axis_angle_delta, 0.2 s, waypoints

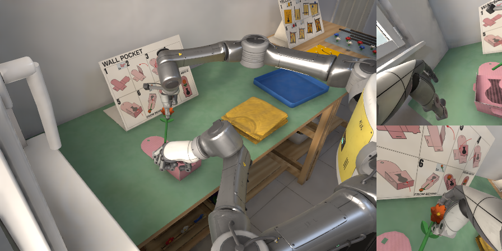R 772 -170 76, -5 14 -99, 31 -94 -15, 39, tips 14 22 134, 26 78 135, 7 76 135, -11 45 63. L 626 173 148, 23 -12 -97, -95 -24 -20, 31, tips 14 -18 123, 16 -83 124, 6 -47 80, -11 -43 72. Base. Camera 380 790 858, 23 -74 -64, -95 -31 2

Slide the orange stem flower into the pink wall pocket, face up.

right position: -0.1 0.6 -2.5; rotation: -0.02 -0.05 -1.00 0.2; gripper: 2.4; thumb: -0.1 0.6 0.0; index: 0.0 -0.2 0.0; middle: 0.0 -0.2 -0.1; ring: 0.0 0.0 0.0
left position: 0.0 0.0 0.0; gripper: 3.1; thumb: 0.0 0.0 0.0; index: 0.0 0.0 0.0; middle: 0.0 0.0 0.0; ring: 0.0 0.0 0.0
base: 0.0 0.0 0.0
